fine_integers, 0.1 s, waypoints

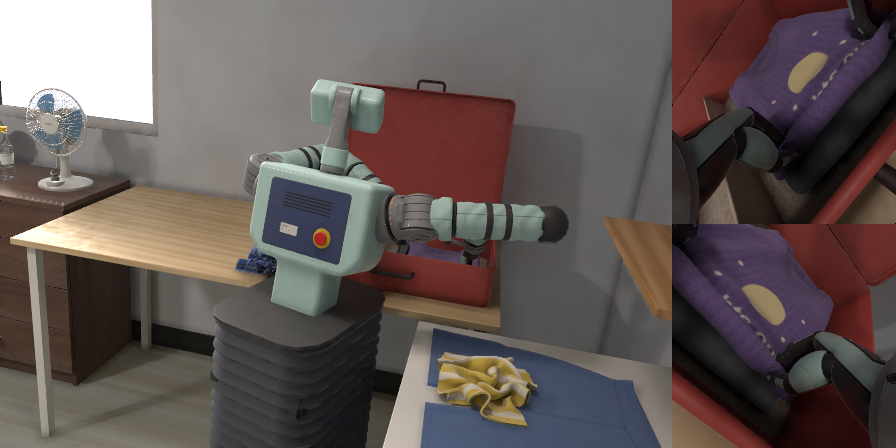R 448 -262 51, -20 -6 -98, 94 28 -20, 2, tips 19 32 104, 22 48 105, 3 47 104. L 396 -75 54, -19 -6 -98, -97 -12 20, 3, tips 14 -35 102, 13 -51 104, 3 -50 104. Base. Camera -1227 -769 748, 82 47 -31, 52 -85 8
44766,-26216,5126,-17955,-24130,2458,234,1918,3214,10387,2208,4754,10469,346,4661,10411,39636,-7460,5446,22259,-19620,-1616,263,1365,-3502,10233,1330,-5070,10438,279,-4980,10379,0,0,0

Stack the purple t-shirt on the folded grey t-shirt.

44595,-26320,5326,-17918,-24107,2552,688,1287,2755,10397,1736,5052,10504,334,5051,10513,39190,-7497,5646,22224,-19614,-1623,0,1365,-3600,10234,1636,-4572,10340,389,-4987,10486,30,-41,-3
